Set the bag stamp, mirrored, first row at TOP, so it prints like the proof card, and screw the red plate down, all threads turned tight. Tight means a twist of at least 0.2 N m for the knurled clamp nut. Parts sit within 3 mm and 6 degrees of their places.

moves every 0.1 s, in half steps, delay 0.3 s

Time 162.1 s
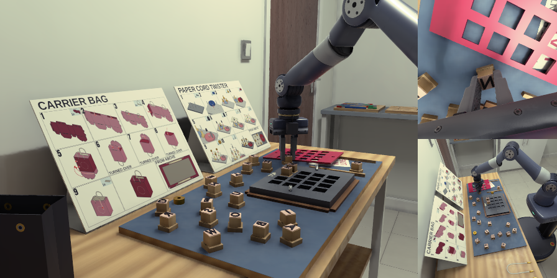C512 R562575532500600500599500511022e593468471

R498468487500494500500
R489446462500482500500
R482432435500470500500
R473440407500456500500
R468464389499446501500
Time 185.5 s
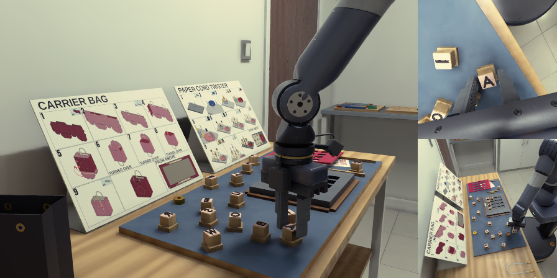C512 R536574403500600500560500420034e576441403

R500500500500500500466
hold
hold
R503498500
hold
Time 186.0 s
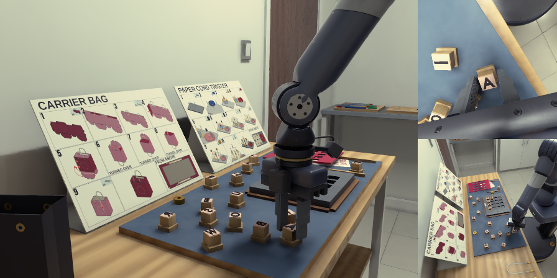C512 R536575403500600500560500420033e575442403

hold
R501490504
R503476508500496500500
R510456527500482500500
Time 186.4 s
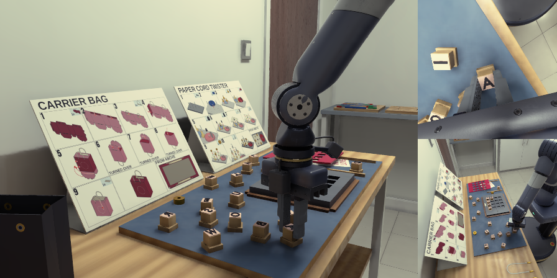C512 R537575403500600500560500420022e575442403

R518434556499462501500
R527438584497444500500
R533460607500428500500
R535480620501418499500
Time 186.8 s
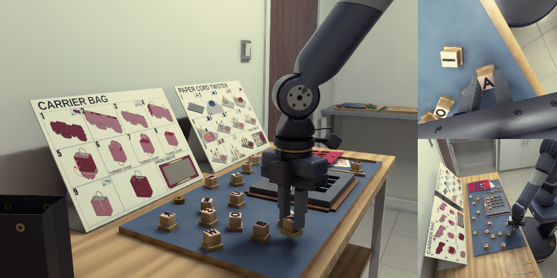C512 R537570406500600500565500424022e580438404

R538492622501416499500
R538498625500414500500
R538500625500414500500
R536502624501416501500
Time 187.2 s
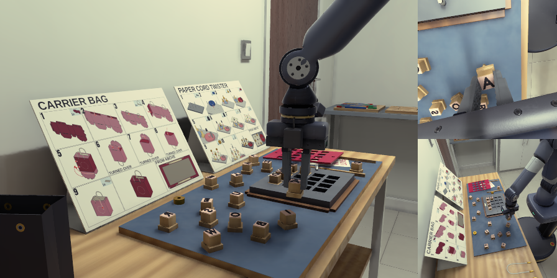C512 R543560427500600500594500465022e591434413

R536502621501418501500
R536506621501416499500
R533518615501420499500
R527528596501434501500
